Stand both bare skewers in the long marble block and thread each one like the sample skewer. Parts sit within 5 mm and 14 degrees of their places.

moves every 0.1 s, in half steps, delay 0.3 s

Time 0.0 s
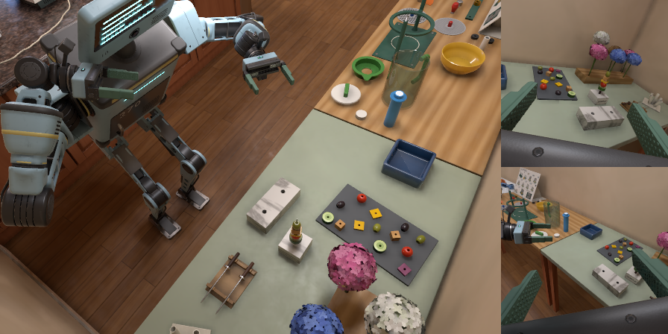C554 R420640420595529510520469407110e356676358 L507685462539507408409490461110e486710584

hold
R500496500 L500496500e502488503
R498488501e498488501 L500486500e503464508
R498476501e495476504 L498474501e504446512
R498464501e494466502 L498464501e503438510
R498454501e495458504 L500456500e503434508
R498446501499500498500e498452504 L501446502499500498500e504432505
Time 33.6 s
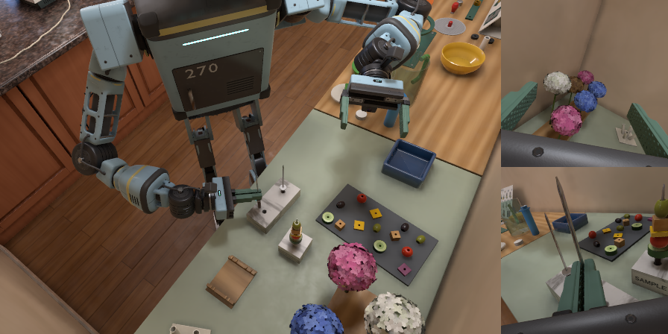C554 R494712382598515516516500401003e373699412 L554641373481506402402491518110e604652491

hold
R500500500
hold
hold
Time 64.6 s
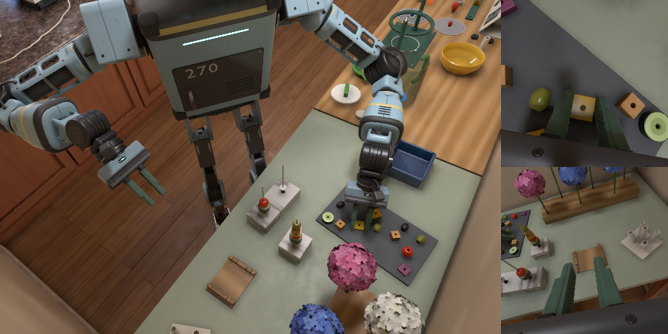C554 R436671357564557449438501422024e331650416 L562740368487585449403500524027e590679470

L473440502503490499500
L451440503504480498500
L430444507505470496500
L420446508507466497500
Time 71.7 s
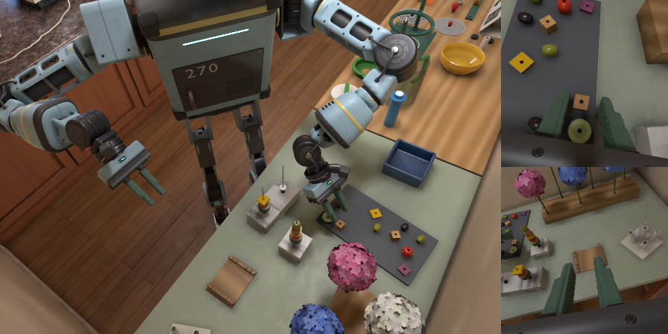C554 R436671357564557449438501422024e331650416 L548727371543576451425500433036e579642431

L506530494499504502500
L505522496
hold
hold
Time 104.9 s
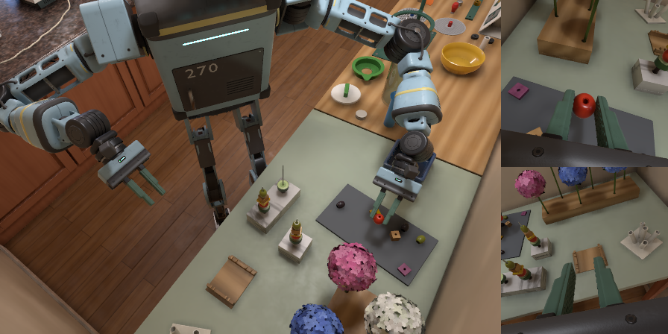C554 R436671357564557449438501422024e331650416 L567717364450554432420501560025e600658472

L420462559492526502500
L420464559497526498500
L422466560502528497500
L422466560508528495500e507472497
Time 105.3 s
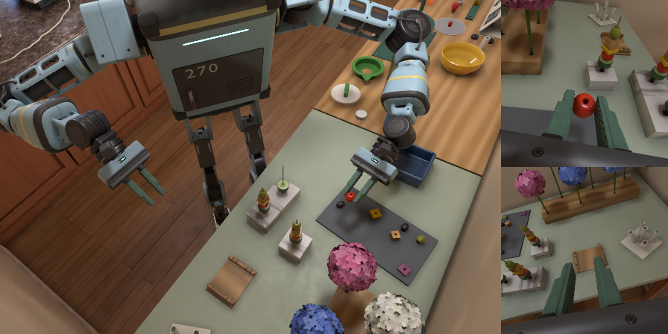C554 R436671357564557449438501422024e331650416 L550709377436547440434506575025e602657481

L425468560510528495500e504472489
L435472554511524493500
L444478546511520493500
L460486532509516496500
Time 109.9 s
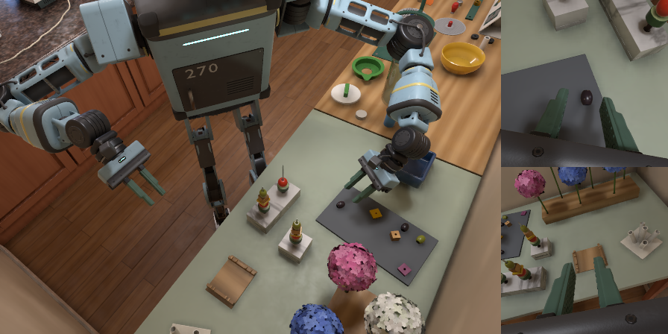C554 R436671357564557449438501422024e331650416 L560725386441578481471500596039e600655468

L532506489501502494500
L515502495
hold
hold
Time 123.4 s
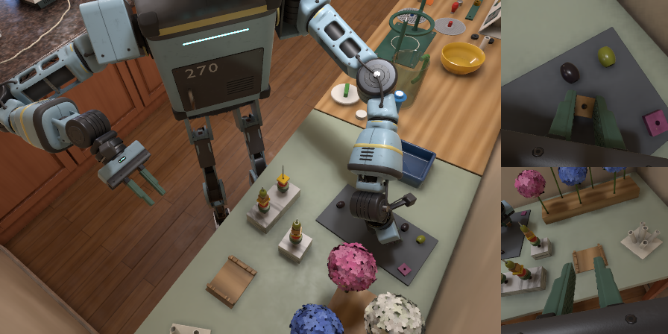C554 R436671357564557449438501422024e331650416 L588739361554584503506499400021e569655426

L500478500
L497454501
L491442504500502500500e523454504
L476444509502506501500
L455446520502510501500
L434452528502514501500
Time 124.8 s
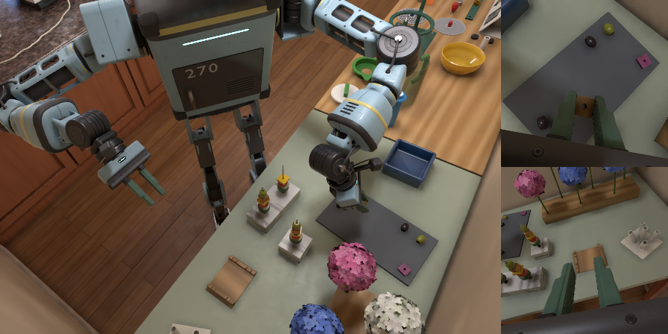C554 R436671357564557449438501422024e331650416 L560713372552585493484501401020e578635430

L418458535501520494497
L419464538500520496496
L417472541499522497509
L415478545500524500497e453468474
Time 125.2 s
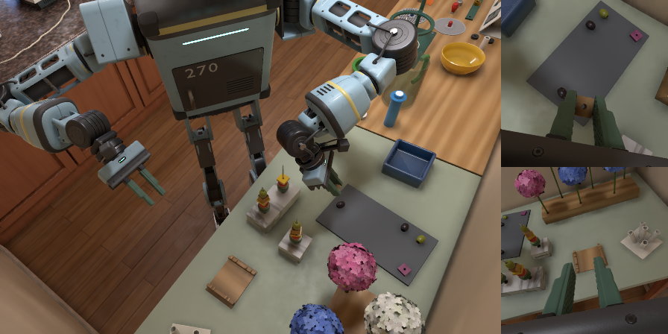C554 R436671357564557449438501422024e331650416 L542703380555583486471503404020e574630427

L415486549501526503500e450458475
L418492551501526505500e455474478
L428500546500524507496
L442504538499522509509
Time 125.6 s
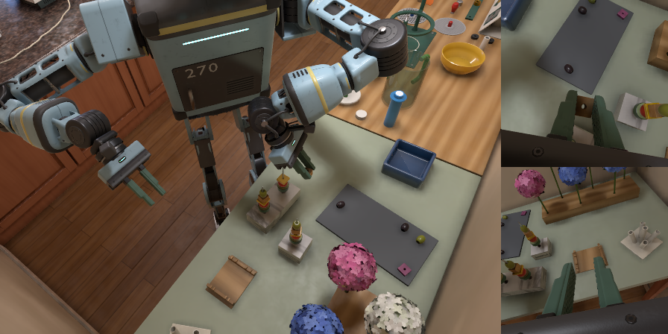C554 R436671357564557449438501422024e331650416 L524696389553581476455503411019e565625421

L459504529500516507500
L474504520500510504500
L488502509
L496500502502502501500
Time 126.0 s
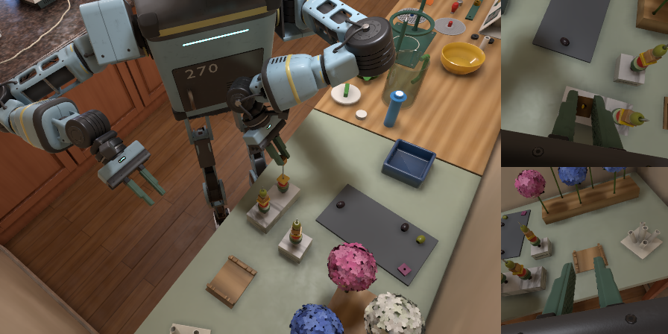C554 R436671357564557449438501422024e331650416 L508696399544584467439500421018e557622417

hold
L501500498
hold
hold
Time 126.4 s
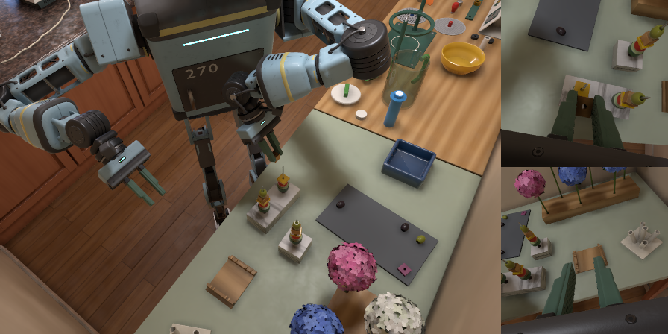C554 R436671357564557449438501422024e331650416 L504696401540585465435499424018e555623416

L514498488
L528494477
L528498477
L520504482498500499500
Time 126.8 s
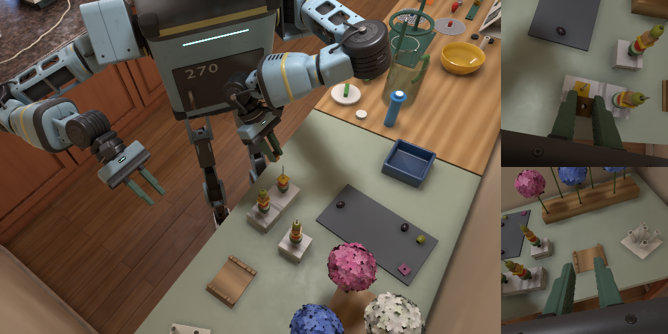C554 R436671357564557449438501422024e331650416 L505696401540585465435500424018e555623416

L511510490
L502516497
L500518500
L500520500
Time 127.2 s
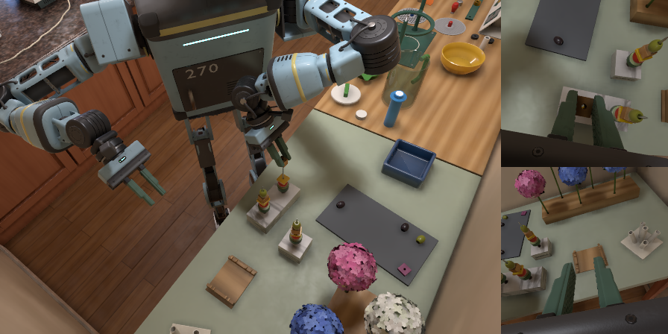C554 R436671357564557449438501422024e331650416 L510696396541584465435499424018e560622419

L500526500
L500536500
L500548500
L500552500
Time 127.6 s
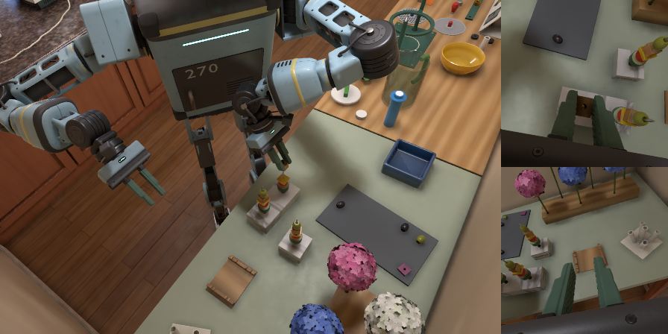C554 R436671357564557449438501422024e331650416 L510700396541584465435499424018e560624418

L500544500e491522495
L500528500500500500514
L500514500
hold
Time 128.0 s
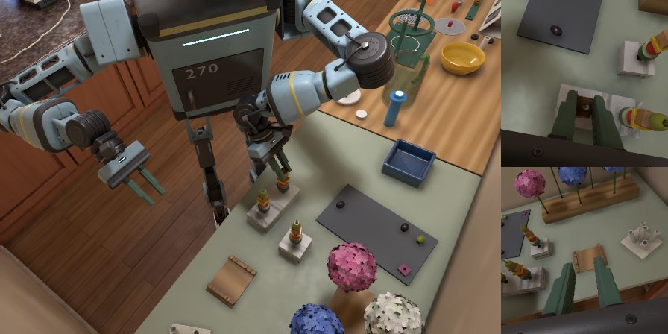C554 R436671357564557449438501422024e331650416 L510710396541584465435500424018e559631417

hold
hold
hold
L482492515
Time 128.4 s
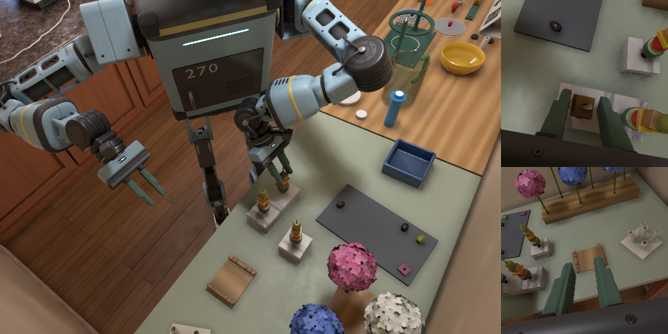C554 R436671357564557449438501422024e331650416 L510713396541584465435500424032e558633417

L467486527500498500500
L472478523500492504500
L494472506498486508500
L531472476498482511500
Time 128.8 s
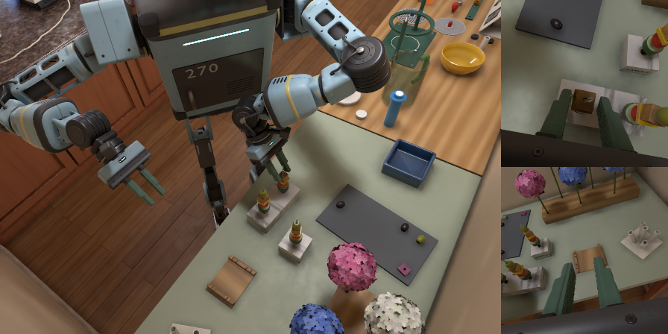C554 R436671357564557449438501422024e331650416 L508712398541584465435499424032e557633416

L562476451499478513500
L575476440498474515500
L576476439496474514500
L576476439496474514500
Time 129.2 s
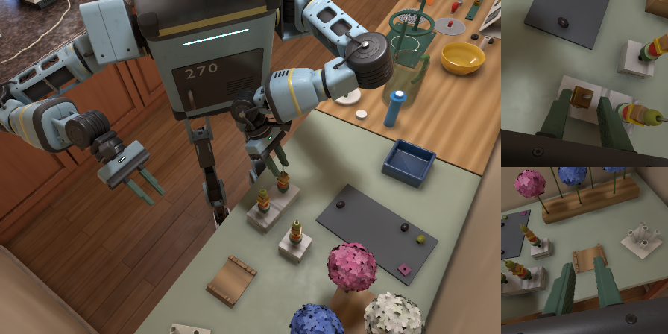C554 R436671357565557449438501422024e331650416 L510706397539586468444495417032e558631417

L576478439496474514500e549486539
L577480441496474514500
L579484442496474514500
L582488444495472516500
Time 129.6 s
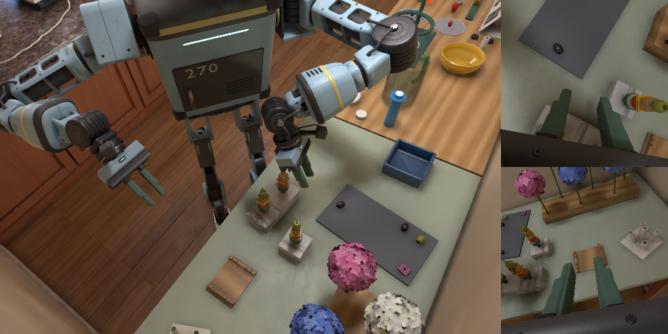C554 R436671357564557449438501422024e331650416 L527701383535590474463488408032e574628427

L583496447495470516500
L583504452495468516500
L581510458495468516500
L583518463495468516500e515514518
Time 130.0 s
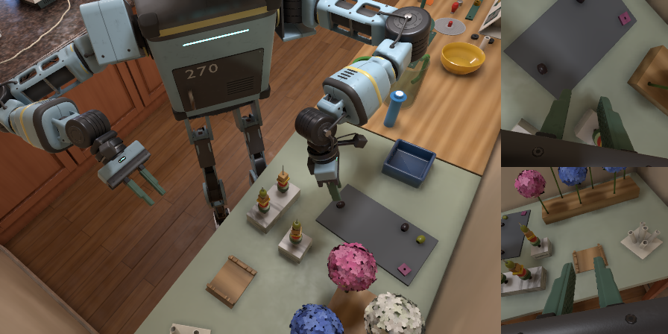C554 R436671357564557449438501422024e331650416 L545698371529593478485482403032e582628434

L584528469495470516500e513516517
L584538476495472516500
L585546483496472514500
L587548487496474511500
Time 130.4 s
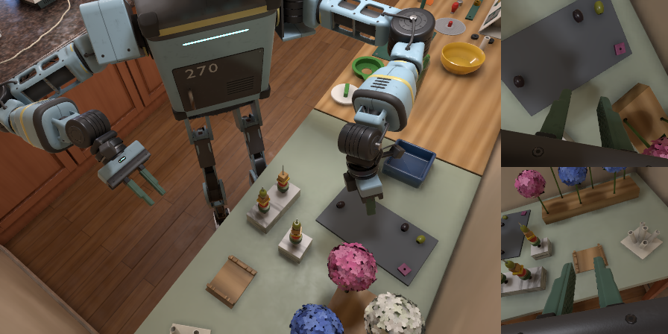C554 R436671357564557449438501422024e331650416 L563701362523596482511479403032e586631438

L584554492497476512500
L581558497498480511500
L578558498499482509500
L568554499499484509500
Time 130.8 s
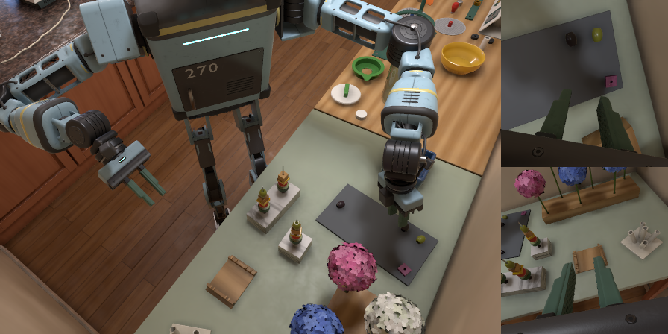C554 R436671357564557449438501422024e331650416 L582712358516597483533479408032e588638441

L556546501499486506500
L541532501500490504500
L527520502501494503500
hold
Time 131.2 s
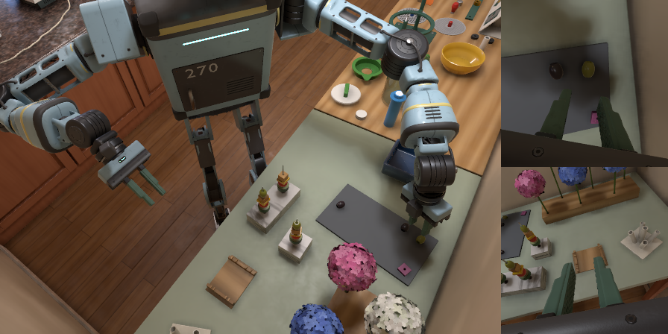C554 R436671357564557449438501422024e331650416 L598724358510598485547482413032e587646441

L503502499
hold
hold
L500522500500494500500e494504494
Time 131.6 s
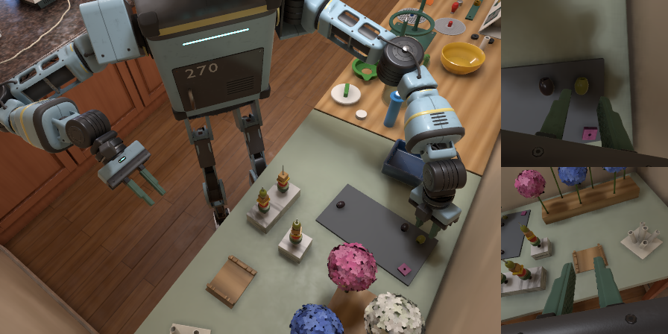C554 R436671357564557449438501422024e331650416 L603728359509599486550483415032e585650439

L501542498497490501500e488518486
L500548496498490499500
L500540496500490500500
L500534500500494500500
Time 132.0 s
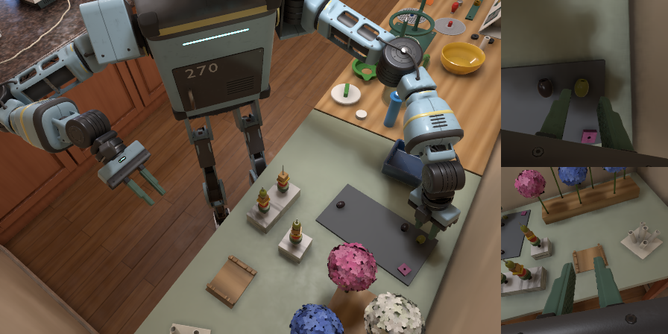C554 R436671357564557449438501422024e331650416 L603731358510598486553483417032e584650438

L501522498
L501510498
hold
hold
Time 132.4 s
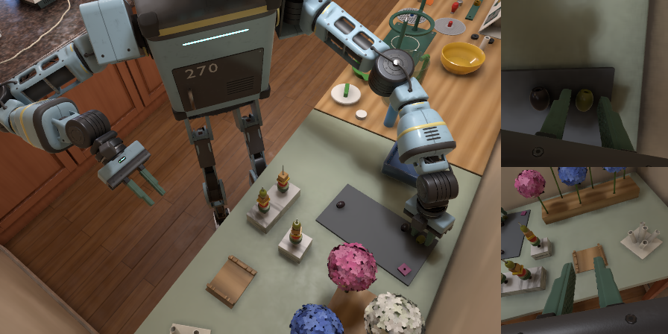C554 R436671357564557449438501422024e331650416 L603739358511598486557482420032e580656436

L502502501500500500497
L502502501500500500496
L500500500500500500497
hold
L500500500500500500497
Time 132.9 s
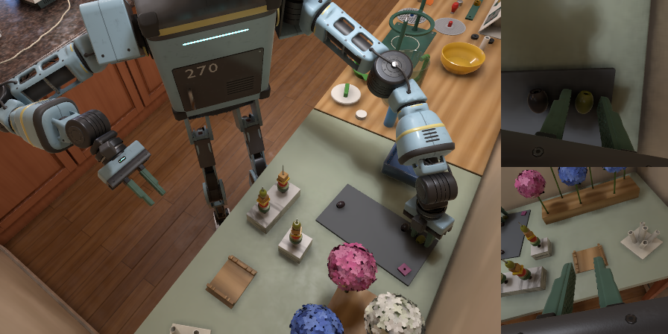C554 R436671357564557449438501422024e331650416 L603740358511598485557482420029e579657435

hold
L500500500500500500497
hold
L500500500500500500497
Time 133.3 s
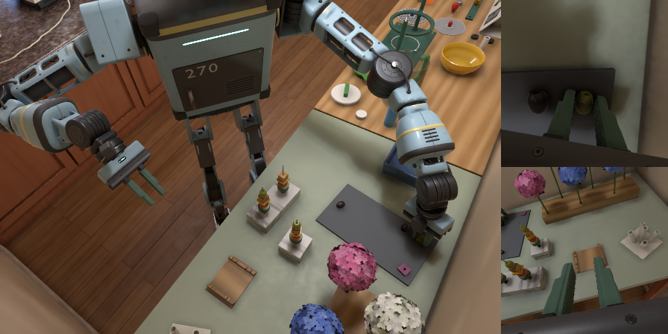C554 R436671357564557449438501422024e331650416 L603740358511598485557482420023e579657435

hold
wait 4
L500476500
L497454501499498502500
L491446507497490505500
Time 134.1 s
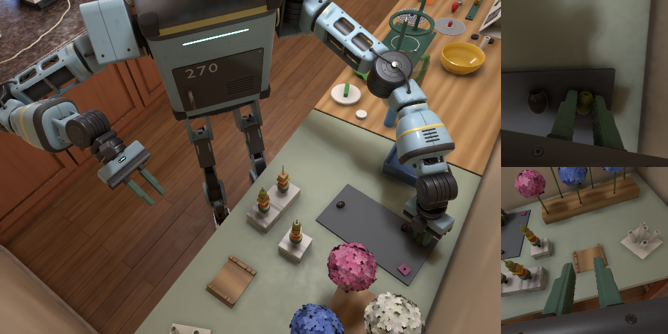C554 R436671357564557449438501422024e331650416 L603740358511598485557482420019e579657435

L483454513494482510500
L475466515491476515500
L471480518489472519500e535482539
L471488518489470519500
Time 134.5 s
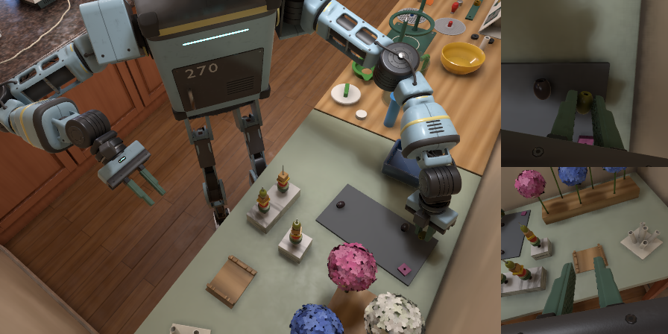C554 R436671357565557449438501422024e331650416 L602732358509598485560482422019e584652439

L471490518490470520500
L470494519490470520500
L471492518489470519500
L471492518489470519500
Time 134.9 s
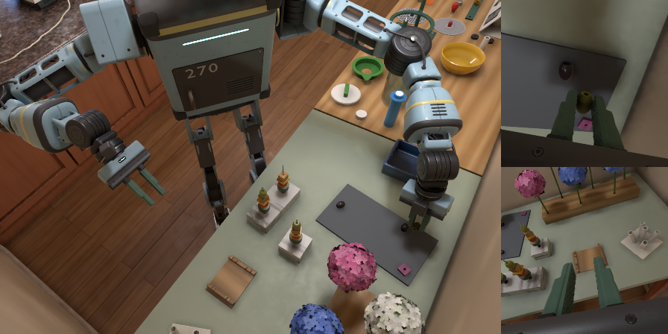C554 R436671357565557449438501422024e331650416 L597727362501597478576485437019e592648447

L471492518489470519500
L471492518490472520500
L471492518492472521500
L471490518492472521500
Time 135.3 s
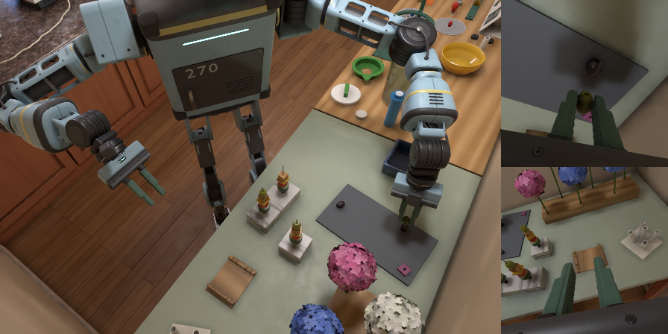C554 R436671357564557449438501422024e331650416 L590725366493595469590492458019e597648456

L471490518492470521500
L470490519493472524500
L470492519495472525500e510494529
L473490519496472526500
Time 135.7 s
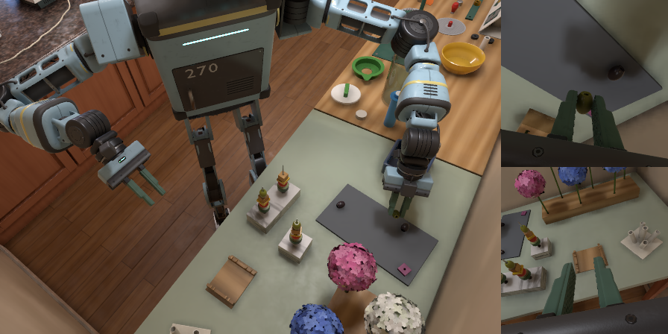C554 R436671357564557449438501422024e331650416 L584723370487591460598504479019e600648464

L471490518496474526500
L470492519497476524500
L470490519499476525500
L472490520498474527500
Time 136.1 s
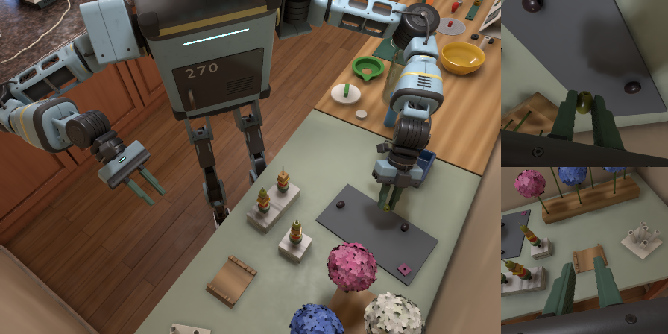C554 R436671357564557449438501422024e331650416 L577721374481586453598522500019e602647471

L470490519497476528500
L471490518499476529500
L471490518500476528500
L473490519500478528500
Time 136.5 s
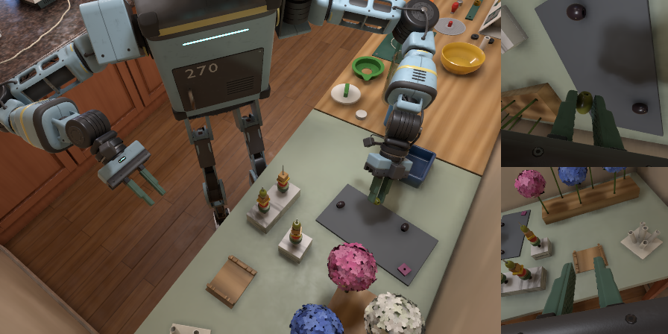C554 R436671357564557449438501422024e331650416 L571719378474581447590540517019e604647477

L472490520500478528500
L473490519500478531500
L471490518500480531500
L471490518500480531500
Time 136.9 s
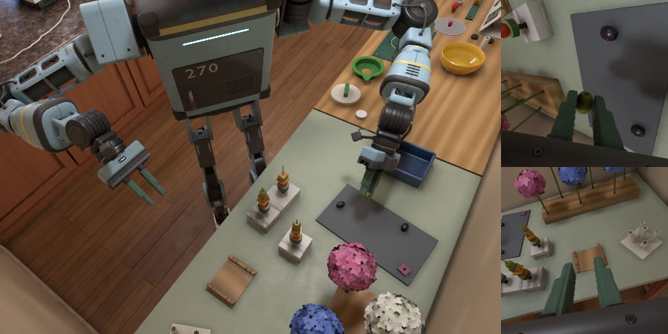C554 R436671357564557449438501422024e331650416 L564717382468574441575558532019e605647483

L472490520500480531500
L473490519502480532500
L471488518502480532500
L472488520502482532500
